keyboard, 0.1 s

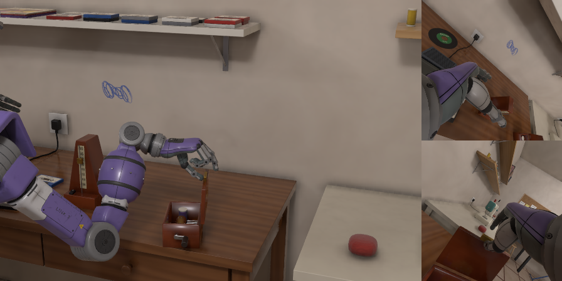R -5 544 1419, 59 81 -3, 81 -59 -5, 19, tips 15 23 124, 15 71 126, 6 43 74, -10 40 66. L -598 419 1652, 94 32 -10, 5 -41 -91, 96, tips 15 12 123, 21 -106 124, 4 -106 125, -13 -107 122. Camera 737, 0 31 95, 100 -1 0

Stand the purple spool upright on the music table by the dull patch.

R> a4 r1
